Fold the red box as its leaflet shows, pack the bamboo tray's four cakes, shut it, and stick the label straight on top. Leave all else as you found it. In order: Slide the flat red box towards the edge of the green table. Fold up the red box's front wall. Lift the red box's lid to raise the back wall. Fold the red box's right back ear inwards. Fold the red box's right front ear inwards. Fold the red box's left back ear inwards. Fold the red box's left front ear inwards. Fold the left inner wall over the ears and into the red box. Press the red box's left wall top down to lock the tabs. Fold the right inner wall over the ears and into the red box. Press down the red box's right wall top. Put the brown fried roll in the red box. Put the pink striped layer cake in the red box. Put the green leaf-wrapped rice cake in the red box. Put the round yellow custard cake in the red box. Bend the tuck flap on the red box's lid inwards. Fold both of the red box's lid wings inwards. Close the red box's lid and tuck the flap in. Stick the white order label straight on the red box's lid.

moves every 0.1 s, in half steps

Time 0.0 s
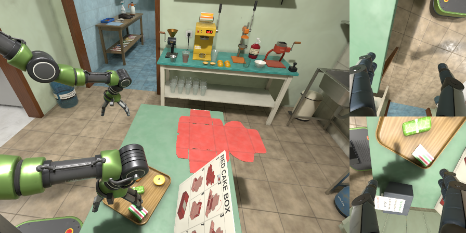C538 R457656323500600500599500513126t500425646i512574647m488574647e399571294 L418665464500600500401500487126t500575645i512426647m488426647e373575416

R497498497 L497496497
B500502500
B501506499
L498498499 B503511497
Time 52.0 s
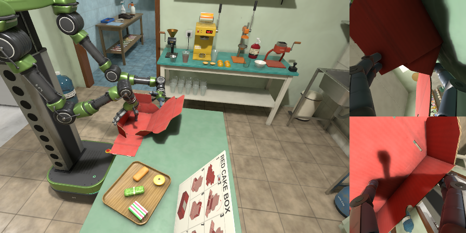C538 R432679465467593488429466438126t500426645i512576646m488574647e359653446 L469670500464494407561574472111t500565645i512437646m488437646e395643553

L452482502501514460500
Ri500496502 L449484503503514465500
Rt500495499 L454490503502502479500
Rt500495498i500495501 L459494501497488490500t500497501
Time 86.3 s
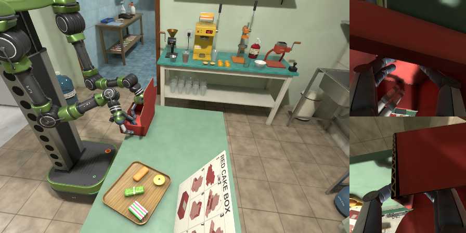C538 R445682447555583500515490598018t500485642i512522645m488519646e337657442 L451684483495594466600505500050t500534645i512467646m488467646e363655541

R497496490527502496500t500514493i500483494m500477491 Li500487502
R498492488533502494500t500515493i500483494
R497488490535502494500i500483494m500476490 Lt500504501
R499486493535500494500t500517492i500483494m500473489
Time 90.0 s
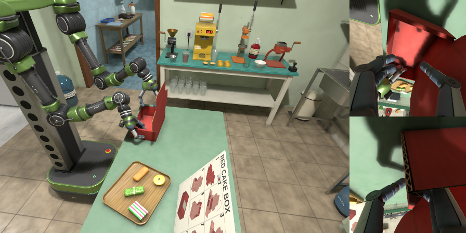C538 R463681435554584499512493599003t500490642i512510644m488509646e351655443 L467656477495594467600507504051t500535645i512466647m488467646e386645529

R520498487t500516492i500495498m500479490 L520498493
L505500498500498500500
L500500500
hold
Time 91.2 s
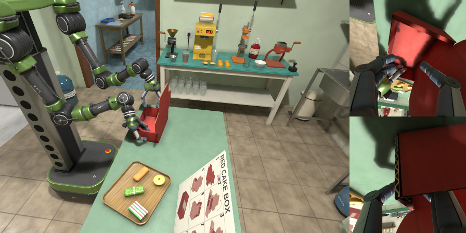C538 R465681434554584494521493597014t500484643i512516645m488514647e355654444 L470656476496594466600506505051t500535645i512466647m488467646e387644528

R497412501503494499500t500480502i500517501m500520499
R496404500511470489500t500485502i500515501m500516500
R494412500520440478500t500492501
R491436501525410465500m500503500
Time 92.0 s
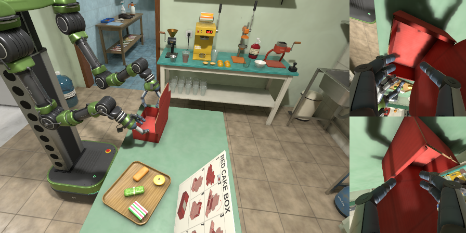C538 R464664437556563554445480581049t500467645i512532646m488533647e344656438 L470656476496594466600506505051t500535645i512466647m488467646e387644528

R491504512522404440500
R494512510519418443500
R496520505515446457500
R497526501
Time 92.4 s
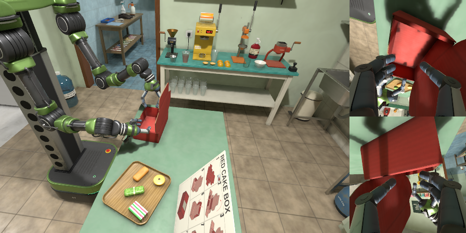C538 R463666439542543580414493550049t500467645i512532646m488533647e345656436 L470656476496594466600506505051t500535645i512466647m488467646e387644528

R497530501
R497530501
R497530503
R497532501t500499500
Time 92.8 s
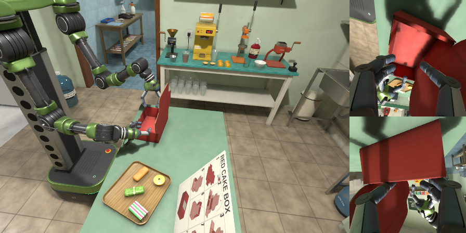C538 R463669439542540581412496547049t500467645i512532646m488533647e345656435 L469656476496594466600506505051t500535645i512466647m488467646e387644528

R497536501
R497538501
Rt500498501i500501501
R495528502t500497501
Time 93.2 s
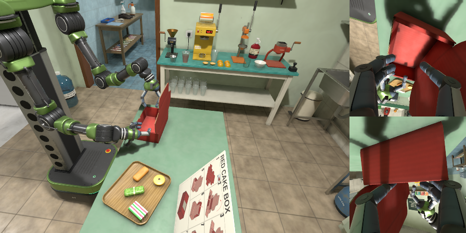C538 R463670439543540581412497548048t500468645i512533647m488533647e345655435 L469656476496594466600506505051t500535645i512466647m488467646e387644529

R495508502t500496501
R494484504t500495501
R497454503
R497424503t500496501
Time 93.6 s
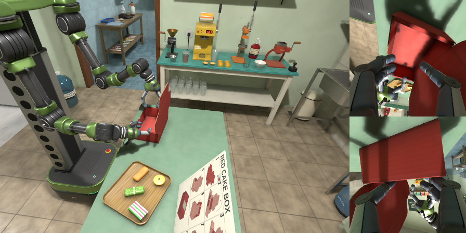C538 R463667439542541581412496548051t500465646i512533647m488533647e345656435 L470656476496594466600506505051t500535645i512466647m488467646e387644528

R497400503
R495406502t500501500
R497434503t500502499
hold
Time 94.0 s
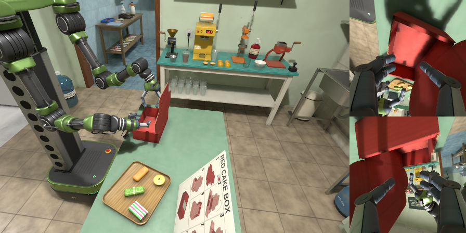C538 R463654439542541581412495548051t500465646i512533647m488533647e347655434 L470656476496594466600506505051t500535645i512466647m488467646e387644528

hold
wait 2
R497498501
R497494501 L497494501
R497484501e503484499 L499484502e500484500
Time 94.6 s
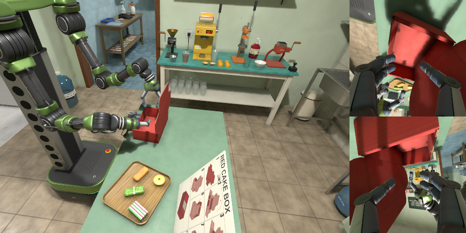C538 R463653439542540581412495547051t500465645i512533647m488533647e347655434 L470656476496594466600506505051t500535645i512466647m488467646e387644528

R497468501e503468499 L499468502e500468500
R497452501e503452499 L499450502e502452501
R497436501e505444498 L497436501e503442499
R497430501e505440498 L497430501e505438498
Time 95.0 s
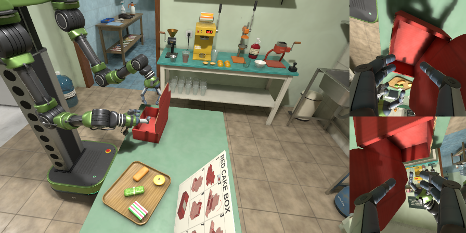C538 R463648439542540582412495547051t500465645i512533647m488533647e348650434 L470650476496594466600506505051t500535645i512466647m488467646e387638528

R499432502e505440498 L497432501e503438499
R499436502e505440498 L499436502e503440499
R499438502e503442499 L499440502e502440501
R499438502e503440499 L499440502e502440501
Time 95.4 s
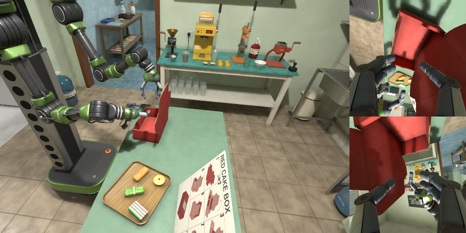C538 R463638439542540581412495547051t500465645i512533647m488533647e348641434 L470640476496594466600506505051t500535645i512466647m488467646e388629528

R497438501e503440499 L497440501e500440500
R497440501e503440499 L497440501e500440500
R497440501e503440499 L497440501e500440500
R497440501e503440499 L497440501e500440500
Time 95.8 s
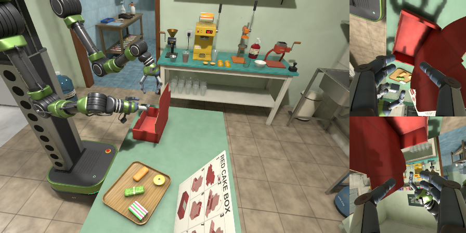C538 R463628439542540581412495547051t500465645i512533647m488533647e348632434 L470631476496594466600506505051t500535645i512466647m488467646e388620528

R497440501e503440499 L497440501e500440500
R499442502e503440499 L499440502e500440500
R499442502e503440499 L499440502e500440500
R499446502e500440500 L499446502e499442502
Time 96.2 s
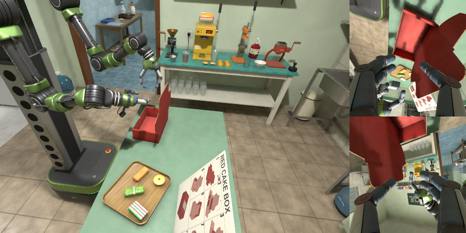C538 R463620439542540581412495547051t500465645i512533647m488533647e348622434 L470622476496594466600506505051t500535645i512466647m488467646e388611528

R497456503e499446502 L497456501e497448503
R497472503e499462502 Le497464503
L497486503
hold
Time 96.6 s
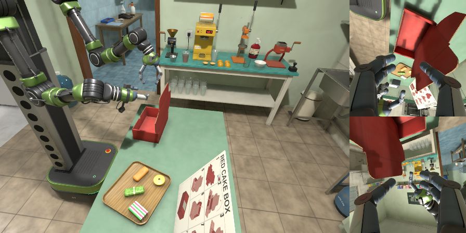C538 R463614439542540581412495547051t500465645i512533647m488533647e347616434 L470617476496594466600506505051t500535645i512466647m488467646e387605528

hold
hold
L490508546493482501500
L481520591484464502500
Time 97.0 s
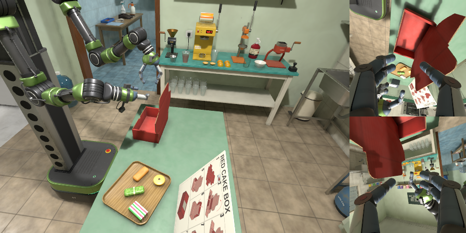C538 R463614439542540582412495547051t500465645i512533647m488533647e347616434 L470617478497594465599507509051t500535645i512466647m488467646e387605529

R497496501 L471532631478446506500
L467534648474440505500
L465534652474438507500
L465536652474436505500
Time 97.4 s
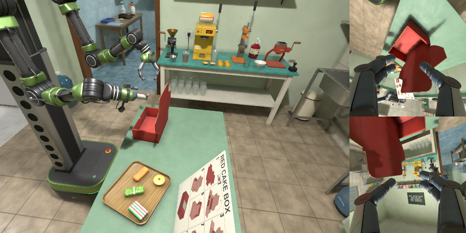C538 R463614439542540581412495547051t500465645i512533647m488533647e347616434 L465622500507588453592513537051t500535645i512466647m488467646e375612540

L466536650476436506500
L464536649476436506500
L464536649476436506500
L462536649476434506500
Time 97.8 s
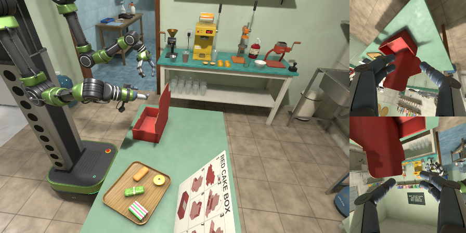C538 R463614439542540581412495547051t500465645i512533647m488533647e347616434 L461628522522582447574522564051t500535645i512466647m488467646e360616548

L462536649476434506500
L462536649478434506500
L463536647478434506500
L464536645479434504500
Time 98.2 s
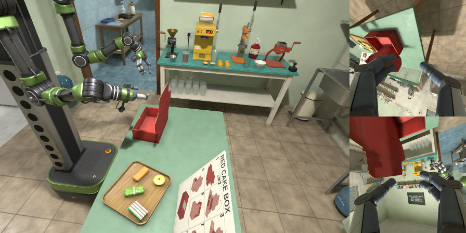C538 R463614439542540581412495547051t500465645i512533647m488533647e348616434 L456633545538576447547533581051t500535645i512466647m488467646e348617550

L462536644478432502500
L460538643478432502500
L459538645478432502500
L460536643478432500500
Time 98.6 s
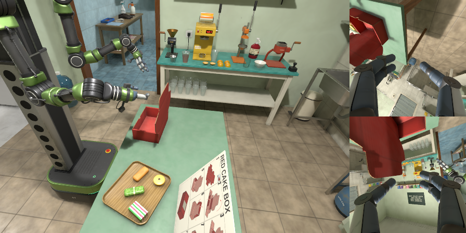C538 R463614439542540581412495547051t500465645i512533647m488533647e348616434 L450639567555570454517544588051t500535645i512466647m488467646e340617548

L458538643477432497500
L459536634481434494500
L467526599487450495500
L479514558493470497500
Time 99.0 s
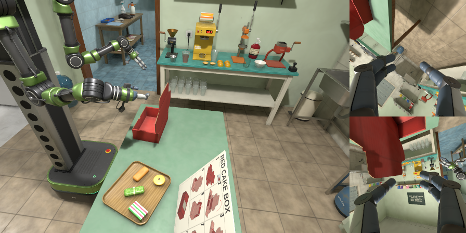C538 R463614439542540581412495547051t500465645i512533647m488533647e348616434 L445644586569565467490553584051t500535645i512466647m488467646e337616545

hold
hold
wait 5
L499498497
hold
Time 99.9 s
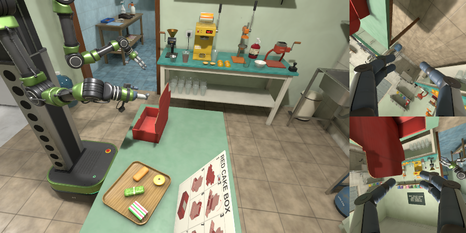C538 R463614439542540581412495547051t500465645i512533647m488533647e348615434 L445644588570564469487554583051t500535645i512466647m488467646e337616545

hold
hold
hold
B504497498
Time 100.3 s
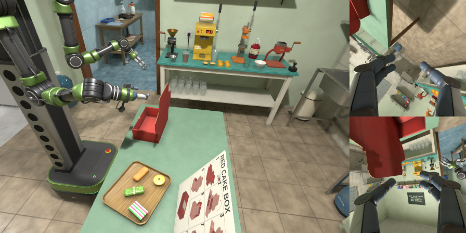C538 R463614439542540581412495547051t500465645i512533647m488533647e348615434 L445644588570564469487554583051t500535645i512466647m488467646e337616545

B514490492
B526480484
B536472478
B539469476
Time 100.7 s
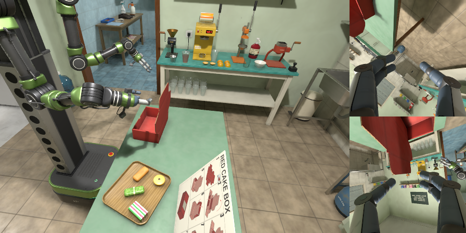C538 R469613423546541579415495552051t500465645i512533647m488533647e353615425 L458644573569564466491554584051t500535645i512466647m488467646e347616536

B536473478
B526481484
B512491493
hold
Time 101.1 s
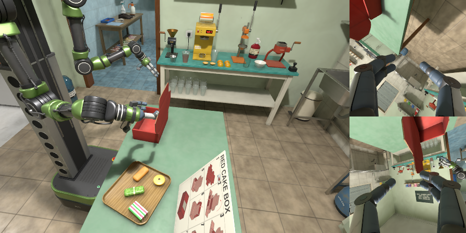C538 R476615407548540578417494555051t500465645i512533647m488533647e360616414 L471644557567565464494553585051t500535645i512466647m488467646e359616524

L488498514
hold
hold
hold
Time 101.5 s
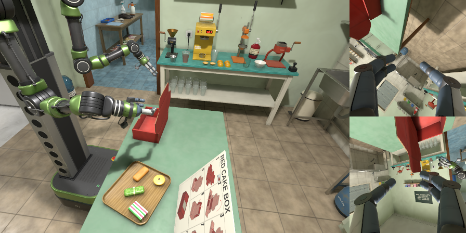C538 R474614410548540578416495555051t500465645i512533647m488533647e359615414 L469644560567564463494554584051t500535645i512466647m488467646e358616525

hold
hold
hold
hold
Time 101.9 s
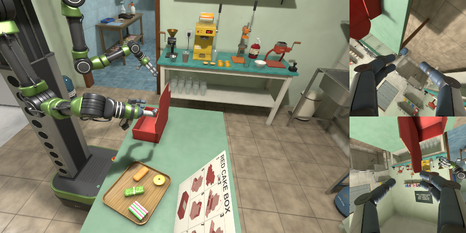C538 R475614409548540578416495555051t500465645i512533647m488533647e360616414 L469644559567564463494554584051t500535645i512466647m488467646e358616525

hold
hold
hold
hold
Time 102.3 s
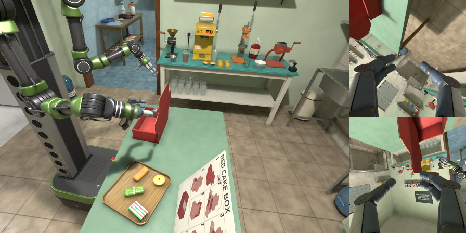C538 R475614409548540578416495555051t500465645i512533647m488533647e360615414 L469644559567564463494554584051t500535645i512466647m488467646e358616525

R494532478484502509500i500499499
R487568456468502520500t500503500i500496499m500497500
R484598438454504529500t500501500i500499499m500499500
R483610429448504533500t500504500i500497500m500497500
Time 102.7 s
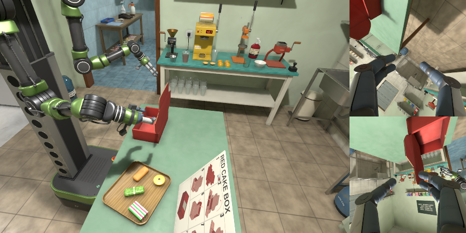C538 R474624403545556570418496557047t500467645i512531646m488532647e360615413 L469644559567564463494554584051t500535645i512466647m488467646e358616525

R485616425445504534500t500500501i500501500m500501500
R485616425445502534500m500501500
R484616427445502536500t500499500m500501500
R482616426445502536500
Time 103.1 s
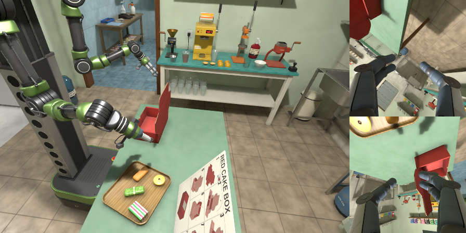C538 R471643391533580550419497559048t500467646i512531646m488532647e363615412 L469644559567564463494554584051t500535645i512466647m488467646e358616525

R482616426445502536500
R483618424445500534500
R483618424445498534500
R483612429448494533500
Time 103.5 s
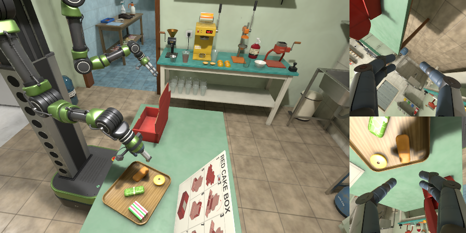C538 R469661379517596524419499559048t500467645i512532646m488532647e366614412 L469644559567564463494554584051t500535645i512466647m488467646e358616525

R487580447461494523500
R490546470
hold
hold
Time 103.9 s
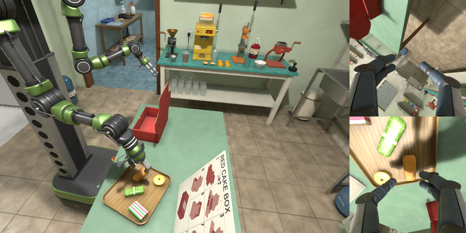C538 R467670374508599512418500557048t500467645i512532646m488532647e369613411 L469644559567564463494554584051t500535645i512466647m488467646e358616525

hold
hold
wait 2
R492524503500502500500
R489546506499504502500
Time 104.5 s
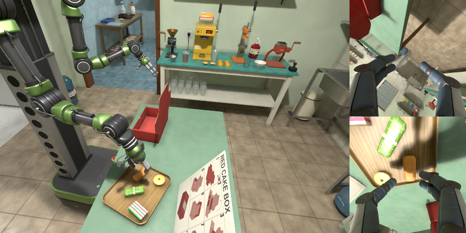C538 R467670374508599511418500557048t500467645i512532646m488532647e369613411 L469644559567564463494554584051t500535645i512466647m488467646e358616525

R487564506
R491566505
R495556502500500500500
R497544501
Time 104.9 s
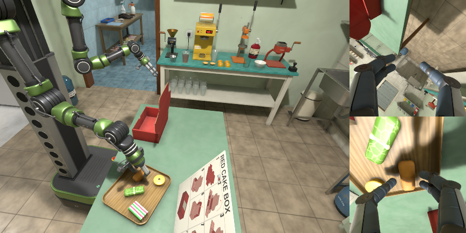C538 R466680374507599511419500559048t500467645i512532646m488532647e368614412 L469644559567564463494554584051t500535645i512466647m488467646e358616525

R498526499
R498514499
hold
hold
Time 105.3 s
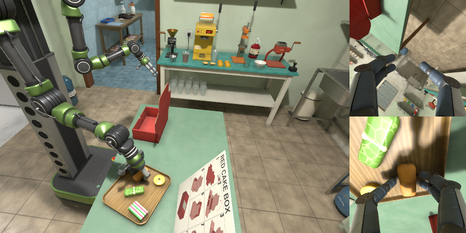C538 R466684374508599511419500558048t500467645i512532646m488532647e369613412 L469644559567564463494554584051t500535645i512466647m488467646e358616525

hold
hold
Rt500508500i500492500m500492500
Rt500501500i500499500m500499500
Rt500503500i500498500m500498500
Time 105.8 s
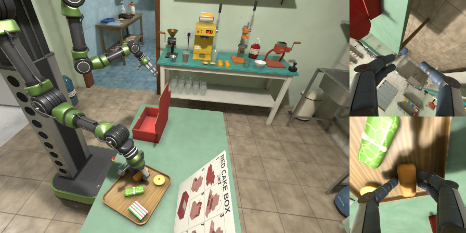C538 R466684374508599511419500558041t500471645i512528646m488529647e369613412 L469644559567564463494554584051t500535645i512466647m488467646e358616525

Rt500505500i500496500m500495500
Rt500505500m500495500
Rt500505500m500495500
Rt500501500i500499500m500495500
